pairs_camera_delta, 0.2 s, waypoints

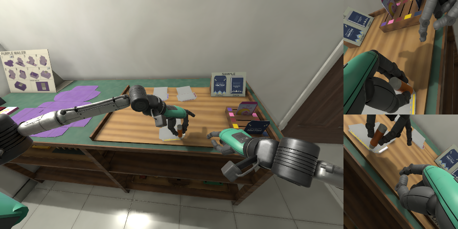R 169 127 425, 1 63 78, -28 -75 61, 0, tips 33 78 95, 29 110 121, 6 40 64, -10 37 59, -22 37 55. L 33 67 494, 15 76 63, -87 40 -28, 12, tips 16 -32 124, 21 -59 127, 4 -58 126, -16 -137 106, -20 -37 55. Base. Head 18 29. Camera 1205, -7 -74 -67

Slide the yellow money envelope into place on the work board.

R: position x=+0 y=+0 z=+0 thumb thumb_x=+0 thumb_y=+0 thumb_z=+0 middle middle_x=+0 middle_y=+0 middle_z=+1 ring ring_x=+0 ring_y=+0 ring_z=+0 little little_x=+0 little_y=+0 little_z=+0 | L: position x=+1 y=+9 z=+6 rotation rx=+0.4 ry=+0.0 rz=+0.0 grip=-12 thumb thumb_x=+1 thumb_y=-11 thumb_z=-3 index index_x=-1 index_y=+8 index_z=-3 middle middle_x=+0 middle_y=+5 middle_z=-2 ring ring_x=+0 ring_y=+0 ring_z=+0 little little_x=+0 little_y=+1 little_z=+1 | base forward=+0 left=+0 turn_left=+0.0
